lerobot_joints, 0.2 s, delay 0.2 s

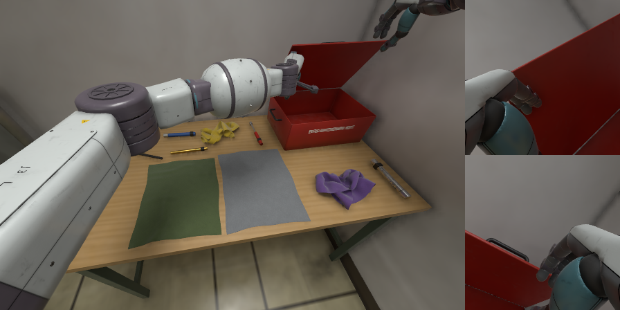R joints 105 80 -60 91 63 -53 27, 790 -665 1269, 42 -10 -90, 88 -20 43, 40, tips 21 28 153, 30 88 155, 6 88 154. L joints 111 -6 -92 66 9 -42 82, 897 -419 1111, 58 -34 -74, -63 38 -67, 119, tips 22 14 152, 30 -130 154, 6 -129 154. Torso joints 460. Base. Head -12 45. Camera 206 -17 1421, 69 -15 -71, -21 -98 0
{"right_j1.pos": 105.4, "right_j2.pos": 80.5, "right_j3.pos": -59.6, "right_j4.pos": 91.4, "right_j5.pos": 62.6, "right_j6.pos": -53.2, "right_j7.pos": 27.3, "right_grip.pos": 33, "right_thumb_x.pos": 21.2, "right_thumb_y.pos": 27.8, "right_thumb_z.pos": 153.2, "right_index_x.pos": 29.8, "right_index_y.pos": 88.0, "right_index_z.pos": 154.7, "right_middle_x.pos": 5.8, "right_middle_y.pos": 88.0, "right_middle_z.pos": 154.3, "left_j1.pos": 110.7, "left_j2.pos": -5.9, "left_j3.pos": -92.0, "left_j4.pos": 66.2, "left_j5.pos": 9.1, "left_j6.pos": -42.0, "left_j7.pos": 82.2, "left_grip.pos": 100, "left_thumb_x.pos": 21.6, "left_thumb_y.pos": 13.7, "left_thumb_z.pos": 151.9, "left_index_x.pos": 29.9, "left_index_y.pos": -129.7, "left_index_z.pos": 153.6, "left_middle_x.pos": 6.0, "left_middle_y.pos": -128.9, "left_middle_z.pos": 154.5, "t1.pos": 460.1, "forward.pos": 0.0, "left.pos": 0.0, "turn_left.pos": 0.0, "pan.pos": -12.1, "tilt.pos": 45.0}

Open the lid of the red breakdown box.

{"right_j1.pos": 105.3, "right_j2.pos": 80.5, "right_j3.pos": -59.7, "right_j4.pos": 91.4, "right_j5.pos": 62.5, "right_j6.pos": -53.1, "right_j7.pos": 27.3, "right_grip.pos": 34, "right_thumb_x.pos": 21.1, "right_thumb_y.pos": 28.0, "right_thumb_z.pos": 153.2, "right_index_x.pos": 29.8, "right_index_y.pos": 87.5, "right_index_z.pos": 154.6, "right_middle_x.pos": 6.0, "right_middle_y.pos": 87.9, "right_middle_z.pos": 154.1, "left_j1.pos": 111.1, "left_j2.pos": -7.9, "left_j3.pos": -91.4, "left_j4.pos": 58.2, "left_j5.pos": 8.1, "left_j6.pos": -34.9, "left_j7.pos": 82.1, "left_grip.pos": 100, "left_thumb_x.pos": 21.5, "left_thumb_y.pos": 13.5, "left_thumb_z.pos": 151.9, "left_index_x.pos": 29.9, "left_index_y.pos": -129.7, "left_index_z.pos": 153.6, "left_middle_x.pos": 5.3, "left_middle_y.pos": -131.7, "left_middle_z.pos": 154.3, "t1.pos": 461.1, "forward.pos": 0.0, "left.pos": 0.0, "turn_left.pos": 0.0, "pan.pos": -12.2, "tilt.pos": 45.0}
